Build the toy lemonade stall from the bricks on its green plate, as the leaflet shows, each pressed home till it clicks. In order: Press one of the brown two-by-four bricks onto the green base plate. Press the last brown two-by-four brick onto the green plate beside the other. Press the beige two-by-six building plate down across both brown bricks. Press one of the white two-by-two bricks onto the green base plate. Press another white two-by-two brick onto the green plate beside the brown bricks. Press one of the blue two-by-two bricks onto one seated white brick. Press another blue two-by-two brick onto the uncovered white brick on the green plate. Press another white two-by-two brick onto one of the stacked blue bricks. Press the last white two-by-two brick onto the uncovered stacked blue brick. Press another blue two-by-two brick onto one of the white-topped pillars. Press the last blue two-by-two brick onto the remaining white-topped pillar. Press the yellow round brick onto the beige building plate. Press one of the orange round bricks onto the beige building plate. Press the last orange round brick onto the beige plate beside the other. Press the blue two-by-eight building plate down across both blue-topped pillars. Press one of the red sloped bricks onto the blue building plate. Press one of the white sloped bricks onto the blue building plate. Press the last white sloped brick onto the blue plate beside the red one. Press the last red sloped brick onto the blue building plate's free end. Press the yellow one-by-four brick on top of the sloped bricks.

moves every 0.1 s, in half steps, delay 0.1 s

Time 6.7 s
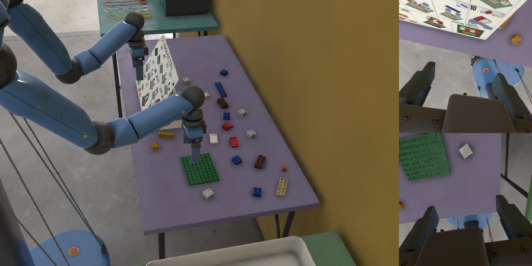C540 R504741514500600500526500403094e437689471 L447732624500600500526500403094e392698572

hold
L498504489500502500500
L495514472500506500460
L492522453500510500460
L489526436500512500469
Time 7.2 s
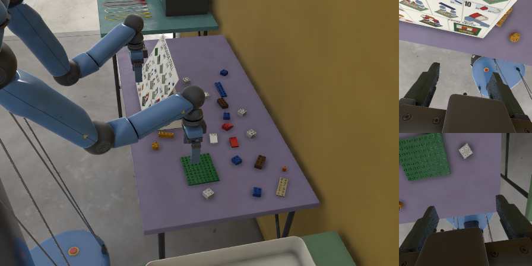C540 R504742514500600500526500403094e437689471 L446736616500600500520500402059e389700567

R498498499 L488522430500514500500
L489518436500512500500
L493514451500510500500
L495512465498508499500
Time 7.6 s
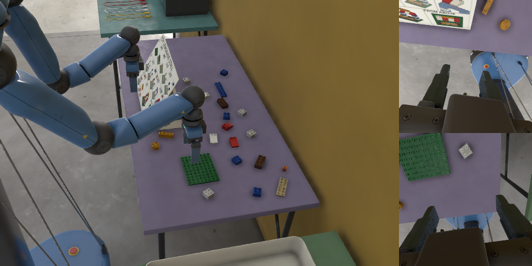C540 R504741514500600500526500403094e437689471 L444739604500600501512501401049e382704559

L497508480
hold
hold
L498500499
B500501498
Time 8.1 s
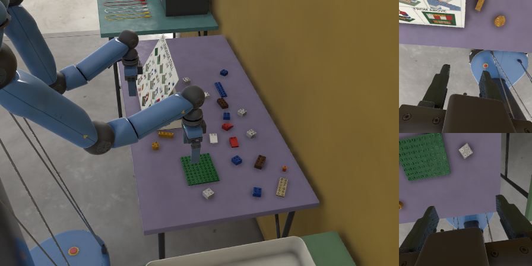C540 R504741514500600500526500403094e437689471 L443740602500600500511500401049e380704557

B501505491
B502511482
B503516474
B504521466
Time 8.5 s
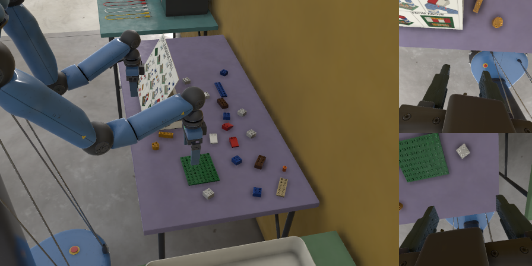C540 R505741511500600500522500402094e436689471 L447740601500600500507500400049e383704561

B506526458
B507530450
B508534443
B508537438
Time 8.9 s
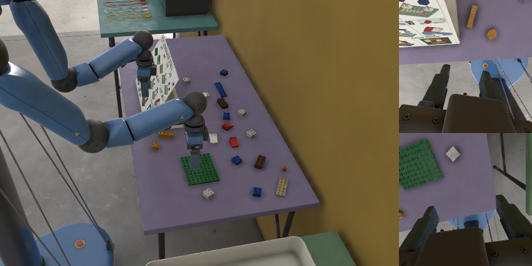C540 R506741504500600500508500400094e432689474 L462740601500600500493500400049e394704570

B509540433
B511542428
B512545425
B511546423
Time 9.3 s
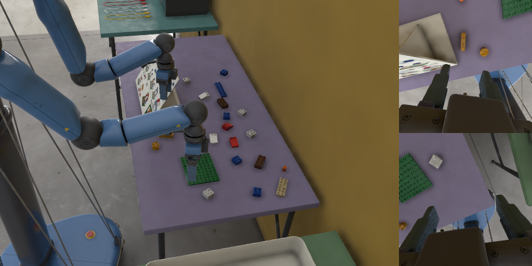C540 R506741491500600500487500401094e427689478 L483740595500600500472500404049e411704580

B511547421
B512547421
B512547421
B512545423
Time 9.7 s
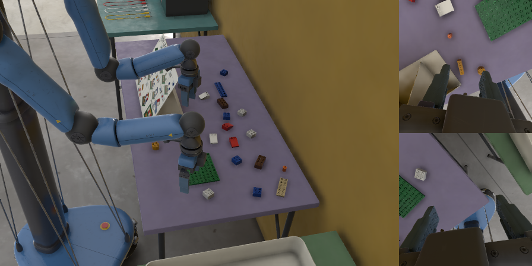C540 R503741477500600500463500407094e423689483 L506740584500600500449500414049e432704587

B511544425
B510542429
B509540434
B509537439
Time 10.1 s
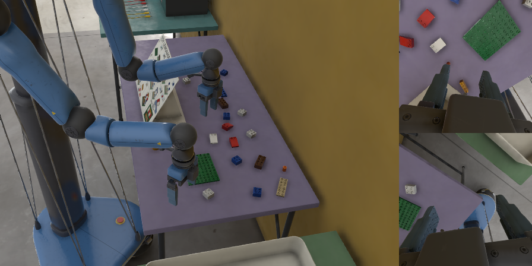C540 R497741465500600500443500418094e420689489 L525741568500600500431500428049e453704588

B508533444
B506529451
B505524459
B504520466
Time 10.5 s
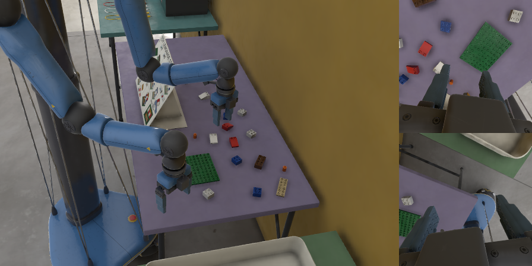C540 R491741457500600500430500429094e419690493 L535741554500600500420500440049e466704586

B503515475
B502510484
B501504492
hold
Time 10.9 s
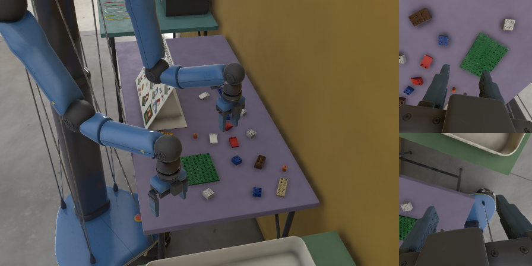C540 R488741454500600500425500434094e419689495 L539741548500600500416500446049e471704584

hold
hold
hold
hold
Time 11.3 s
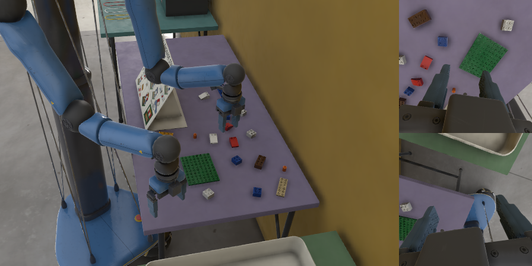C540 R487741454500600500425500434094e419689495 L538740548500600500416500446049e471704584

L502510521
L501518545500502500500
L502526567
L504532584500504500500
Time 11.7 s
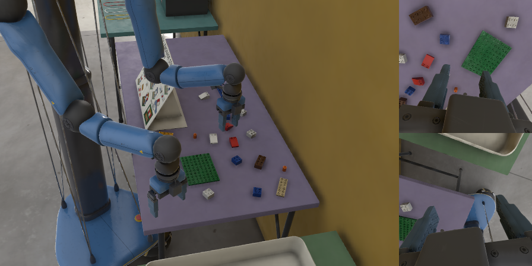C540 R488741454500600500425500434094e419689495 L539743554500600499415499447049e468705588

L505538593500504500500
L505540597502504499500
L505540597502504499500
L505540597
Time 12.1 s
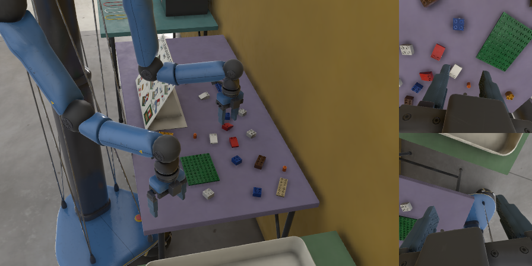C540 R487741454500600500425500434094e419689495 L540752575499600499414499449049e462706592

L506540599502504499500
L506540599
L505540597502504499500
L505540597502504499500
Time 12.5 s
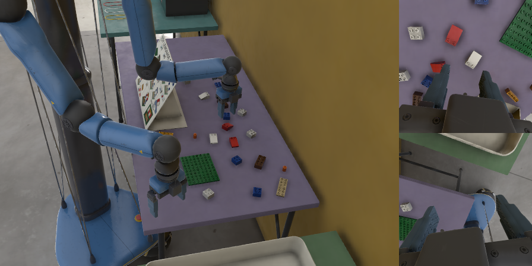C540 R487741454500600500425500434094e419689495 L541761597500600499413499451049e462706594

L506540599502504499500
L506540599502504499500
L506540599502504499500
L508540598502504499500
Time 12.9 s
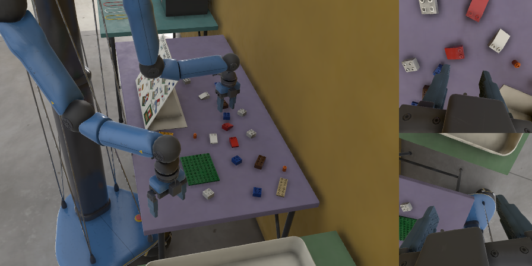C540 R487741454500600500425500434094e419690495 L542771619500600499411499454049e467705597

L508538598502504499500
L506538599502504499500
L508538598
L507536596503504501500
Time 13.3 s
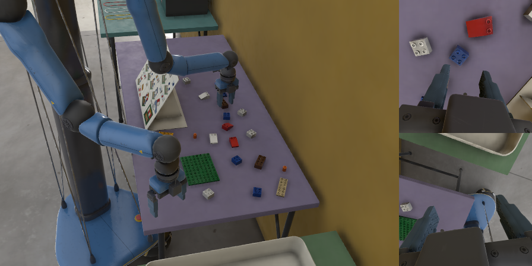C540 R487741454500600500425500434094e419690495 L543780641500600499410500457049e477702605

L507532585
L506526570502502499500
L504518550500502500500
L503512535
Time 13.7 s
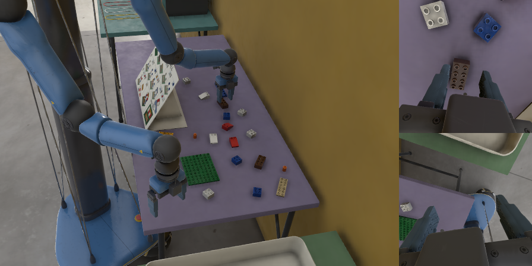C540 R488741454500600500425500434094e419690495 L544787658500600499409499459049e486698616

L501506518
L500500504502500499500
L500498500
hold
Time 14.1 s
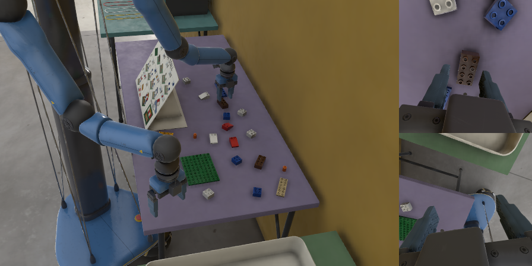C540 R487741454500600500425500434094e419689495 L545788661500600499409500459049e487697617

L498502501
L495512503
L489522506
L493528504
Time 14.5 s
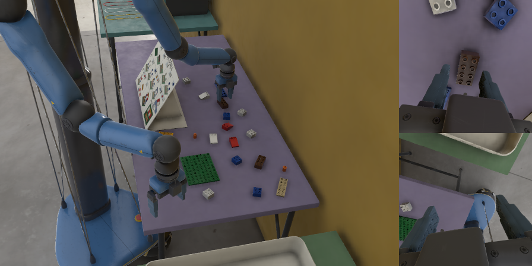C540 R487741454500600500425500434094e419689495 L544790662500600499409500459049e487696618

L498528501
L500522500
L500514500
L500506500
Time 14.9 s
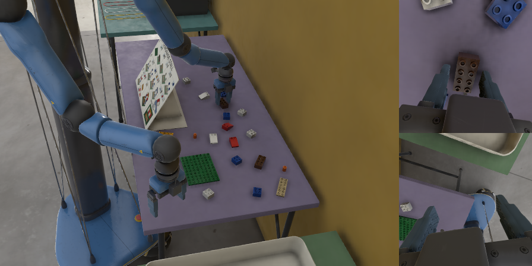C540 R488741454500600500425500434094e419689495 L543796662500600499409500459049e491694621

hold
hold
L499500498500500500460
L500500500500500500460
L500500500500500500460
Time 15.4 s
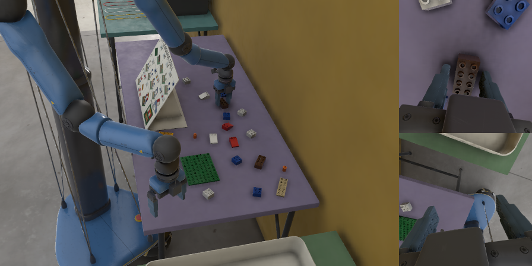C540 R487741454500600500425500434094e419689495 L543796662500600500409500459049e491694621

hold
L500500500500500500465
hold
hold
hold
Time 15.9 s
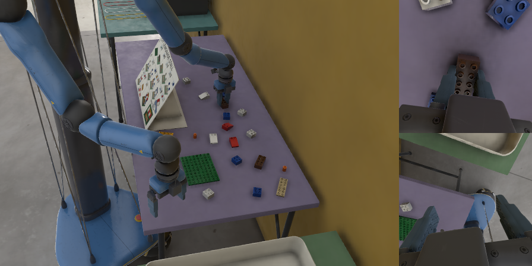C540 R487741454500600500425500434094e419689495 L543796662500600500409500459031e491694621

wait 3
L500478500
L501456497
L506452486500502500500
L513458470
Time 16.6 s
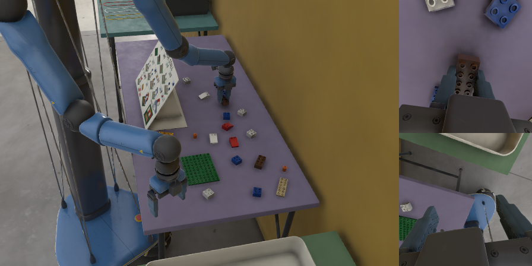C540 R488741454500600500425500434094e419689495 L544789661500600500408500460031e486697617

L525468446500502500500
L536478424500504500500
L536482410498504501500
L529480402498504501500
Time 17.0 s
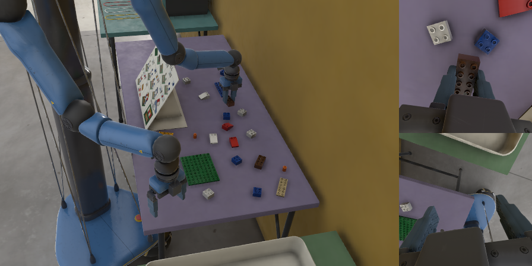C540 R487741454500600500425500434094e419689495 L551783645500600500408500462031e484700609

L519480396500504500500
L511480394499504498500
L505480395497504499500
L497480397498504501500
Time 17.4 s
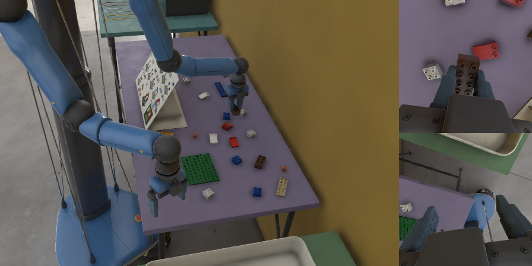C540 R487741454500600500425500434094e419689495 L554779622500600500406500465031e479702600

L490482397498506501500
L484482395
L478480396499504498500
L470480398
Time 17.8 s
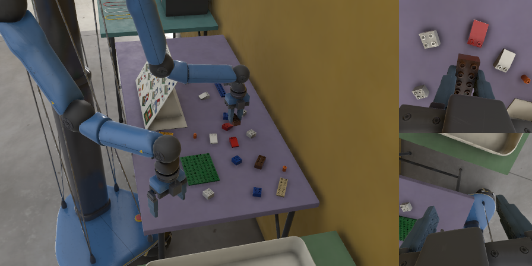C540 R488741454500600500425500434094e419689495 L551774598500600500405500468031e471704594

L465480401498504501500
L461480403498504501500
L456482406498504501500
L451482406498504501500
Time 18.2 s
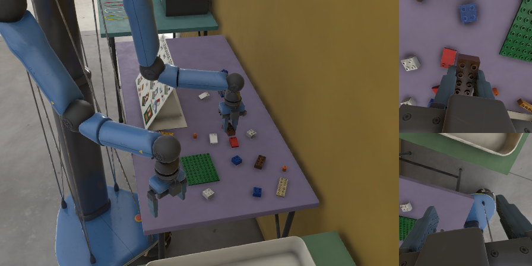C540 R487741454500600500425500434094e419689495 L542770576500600500404500471031e463705591

L444482410498504501500
L440480414498504501500
L434480420
L424480427498502501500
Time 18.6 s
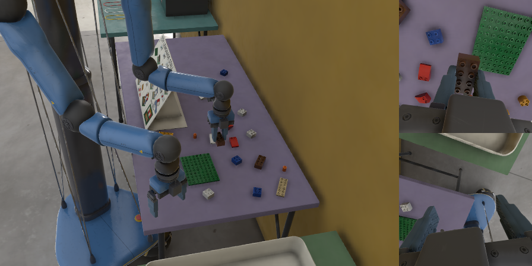C540 R488741454500600500425500434094e419689495 L528765557500600500404500473031e457706592

L418482444498504501500
L414482467498504501500
L423484496
L436486521499502503500
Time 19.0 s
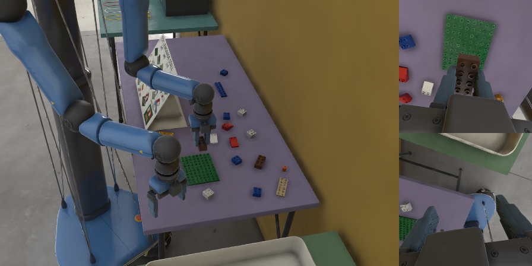C540 R487741454500600500425500434094e419689495 L510761549500600500403500476031e447705599

L457490530
L476494527500502500500
L490498515
hold
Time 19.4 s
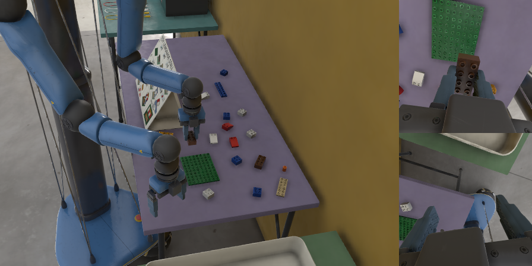C540 R487741454500600500425500434094e419689495 L504760555500600500403500477031e441704604

hold
L500500500
R500508500e500508500 L500508500e500508500
R498522501e500524500 L500522500e500524500
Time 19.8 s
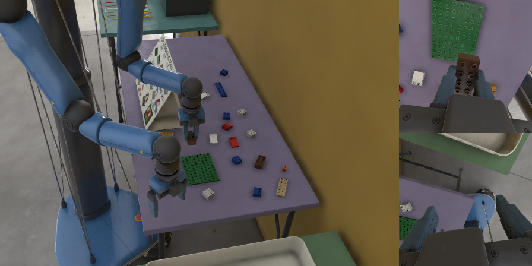C540 R488742454500600500425500434094e419690495 L504761555500600500403500477031e441705604

R498536501e500538500 L500536500e500536500
R500548500e500542500 L500546500e498540501
R502550499e500540500 L500548500e498540501
R502544499e500540500 L500546500e500540500
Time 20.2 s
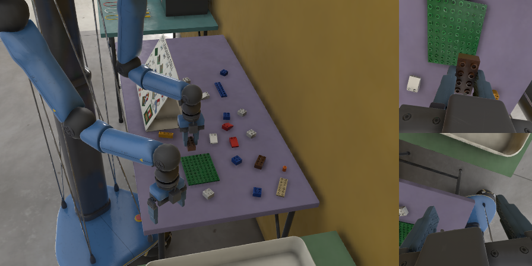C540 R487752454500600500425500434094e419699495 L504771555500600500403500477031e441713604

R500540500e500540500 L500542500e500540500
R498538501e500540500 L500538500e500540500
R498536501e500540500 L498536501e500540500
R500536500e500540500 L498534501e500540500
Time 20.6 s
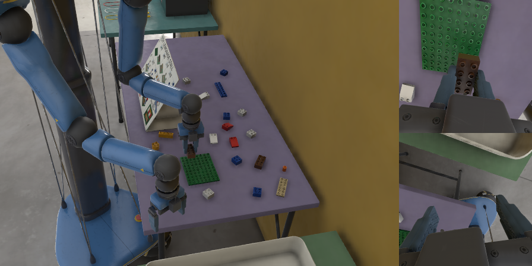C540 R487761454500600500425500434094e419708495 L504780555500600500403500477031e441722604

R500528500e500540500 L500528500e500540500
R500514500e500526500 L500514500e500526500
R500502500
hold
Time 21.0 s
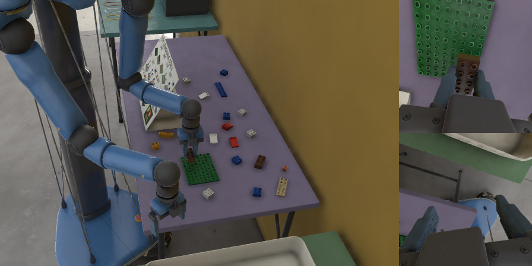C540 R488765454500600500425500434094e419713495 L504783555500600500403500477031e441728604

hold
hold
L500518500
L500534500
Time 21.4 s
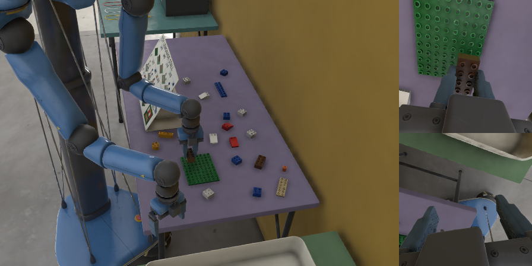C540 R487765454500600500425500434094e419713495 L504785555500600500403500477031e441728604

L501534502
L501526502
L500514500
hold
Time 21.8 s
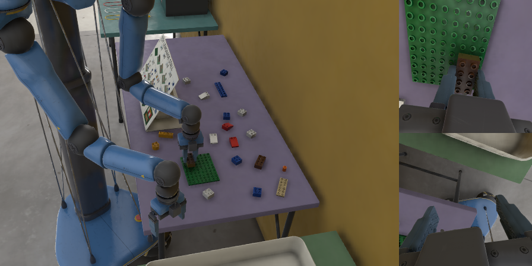C540 R487765454500600500425500434094e419713495 L504791555500600500403500477031e441728604

L500500500
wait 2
L501506502500498500500
L505514504
L504512503500498500500
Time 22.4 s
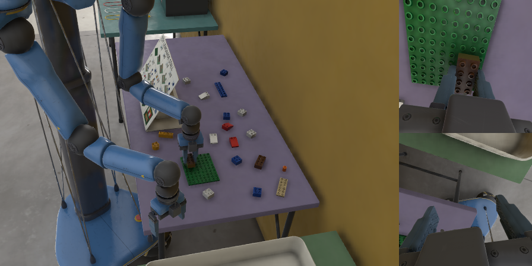C540 R487765454500600500425500434094e419713495 L504792555500600500403500476031e441728604

L502508499
L501506497
L500506500
L500510500
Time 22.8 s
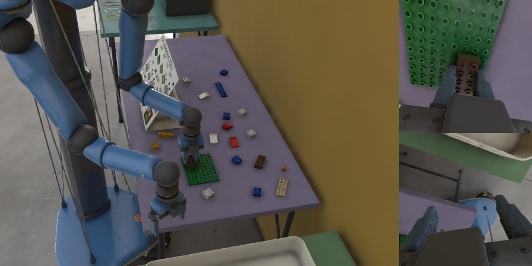C540 R487765454500600500425500434094e419713495 L505793555500600500403500476031e442728604

L500514500
L500520500
L500524500
L500524500
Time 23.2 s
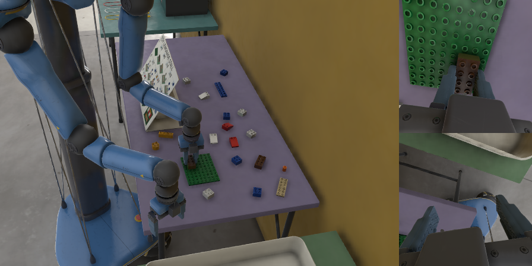C540 R487765454500600500425500434094e419713495 L505794555500600500403500476031e442728603

L500526500
hold
hold
L500518500
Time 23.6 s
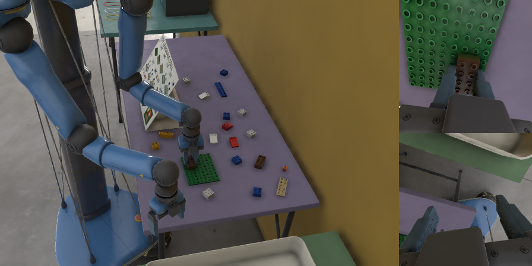C540 R487765454500600500425500434094e419713495 L505794555500600500403500476031e442728603

L500512500
L500510500
hold
hold
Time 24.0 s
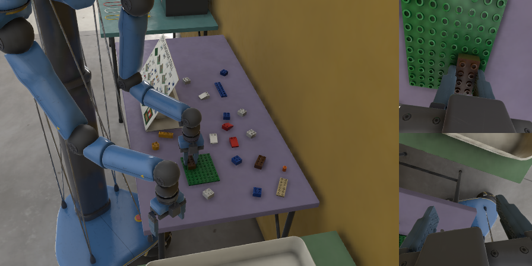C540 R487765454500600500425500434094e419713495 L505794555500600500403500476031e441728604

L500510500501500502512
hold
hold
hold
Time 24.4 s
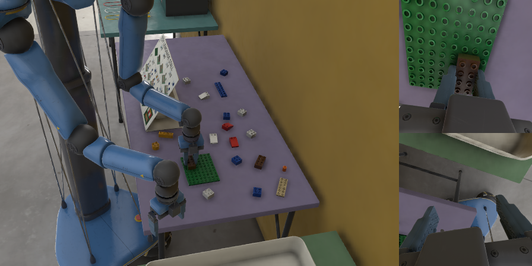C540 R487765454500600500425500434094e419713495 L504795555500600500403500476039e442728603

hold
hold
hold
hold
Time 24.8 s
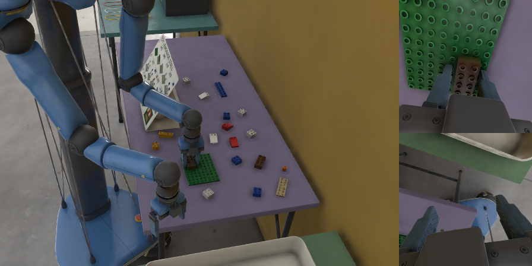C540 R487765454500600500425500434094e419713495 L505796555500600500403500476043e442728603

L499480498
L502462495500502500507
L508460482500506500500
L518466470500508500500
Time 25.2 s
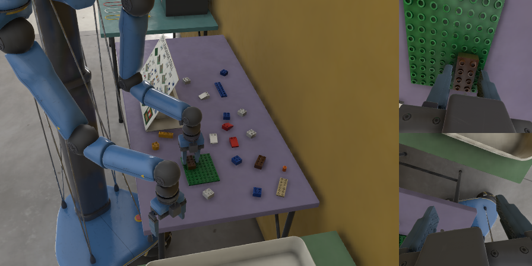C540 R487765454500600500425500434094e419713495 L505790554500600500403500477043e443728603

L539474463500512500500
L561482462498518501500
L581486477498520501500
L594488497500520500500
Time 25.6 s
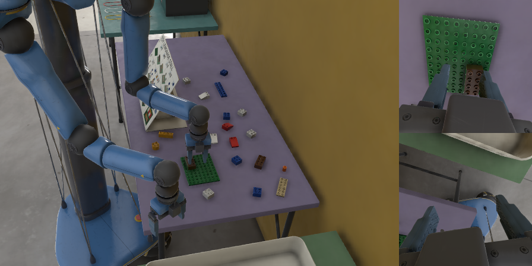C540 R487765454500600500425500434094e419713495 L515785546499600499401499488050e454730594

L597490511500522500500
L597494520500522500500
L596498526501522497500
L595500528501524497500
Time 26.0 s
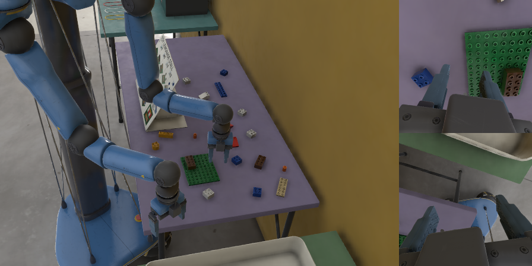C540 R487765454500600500425500434094e419713495 L538783549499600499400499505050e469728586

L595504528502526499500
L595508528500524500500
L592512528499524498500
L587514526501524497500
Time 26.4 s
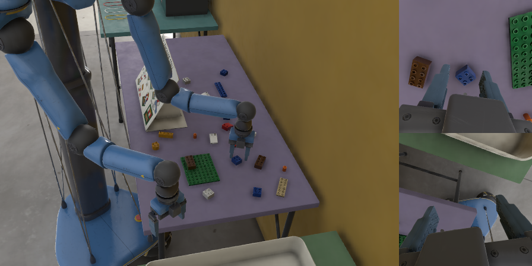C540 R487765454500600500425500434094e419713495 L559785556499600499403499524050e486723582

L574514524501520497500
L562512519499516498500
L545510512500512500500
L529506507502508499500
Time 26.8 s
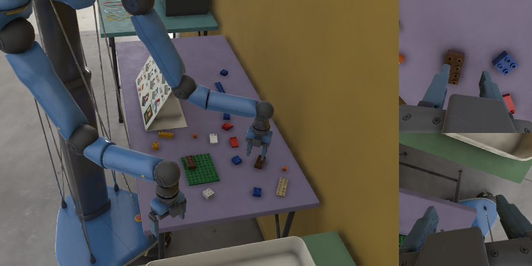C540 R487765454500600500425500434094e419713495 L575788560499600499407499538050e500717581

L514502504501504497500
hold
hold
L500500500
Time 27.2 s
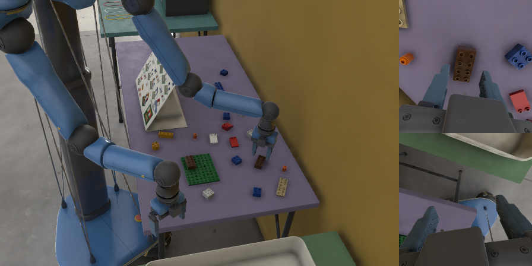C540 R487765454500600500425500434094e419713495 L577788561500600500409500541050e501716581

hold
L502506499
L503518494
L503524494500498500500
